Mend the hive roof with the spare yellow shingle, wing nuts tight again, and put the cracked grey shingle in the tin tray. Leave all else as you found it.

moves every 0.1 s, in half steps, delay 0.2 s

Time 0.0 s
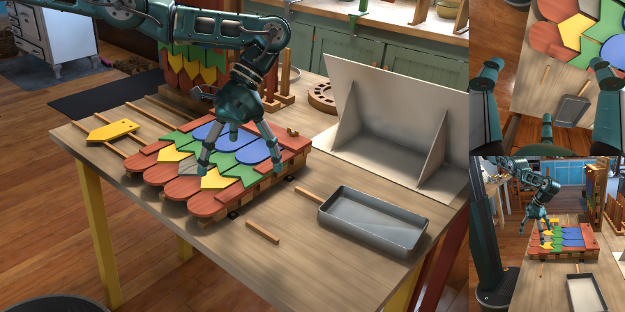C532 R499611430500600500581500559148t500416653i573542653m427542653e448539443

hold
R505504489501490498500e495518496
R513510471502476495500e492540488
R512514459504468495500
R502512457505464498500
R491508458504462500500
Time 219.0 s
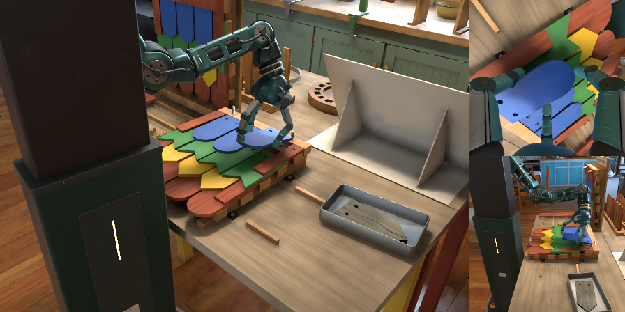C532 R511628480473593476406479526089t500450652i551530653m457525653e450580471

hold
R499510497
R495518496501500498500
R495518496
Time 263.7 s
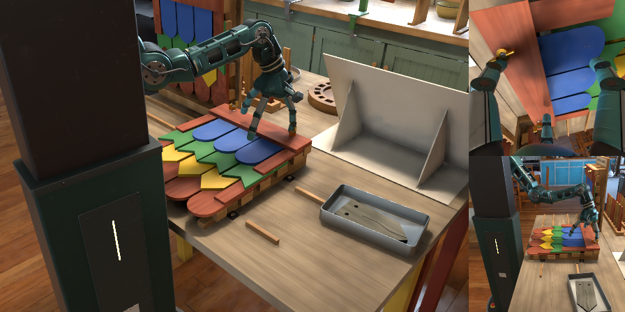C532 R519629498482598498402482490148t500419654i573542652m427542652e452579471

R465498451t500496498
R448498485t500499500
R449500521
R475502550t500504502
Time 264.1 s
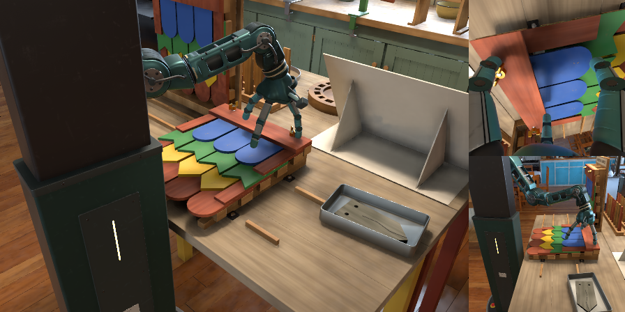C532 R515628489483599499402483489148t500411650i573542652m427542652e447584466

R507502561t500505502
R538502551t500503501
R558500513
R547500473t500497499
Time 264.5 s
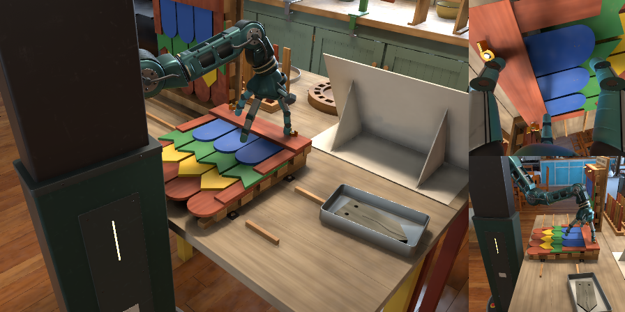C532 R514629498483598498402482491148t500419654i573542652m427542652e448581471

R522500446t500495498
R484500444t500495498
R456498462t500496499
R446500502
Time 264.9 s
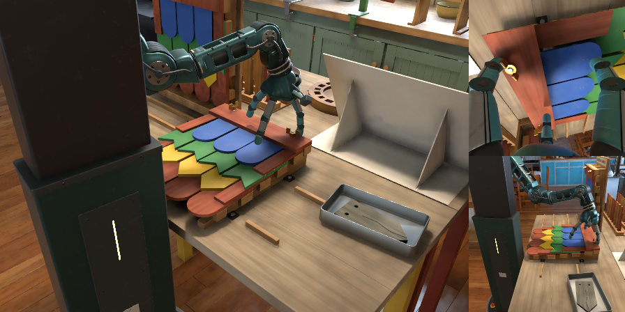C532 R519629491483598499402483489148t500414652i573542652m427542652e451581467

R456500535t500502501
R486502551t500505502
R514502557t500505502
R535502538t500502501
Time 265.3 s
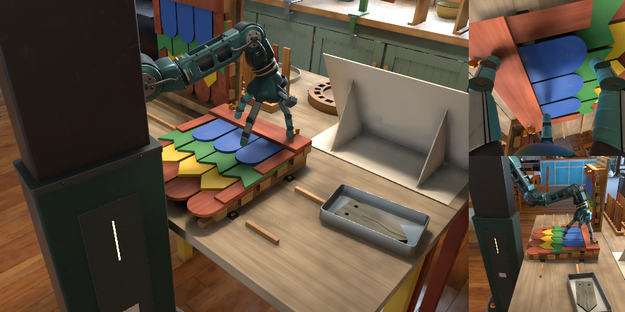C532 R511628494483599499402483492148t500415652i573542652m427542652e445584468

R543500513
R535500490t500497499
R524500480t500494498
R514500480t500493497
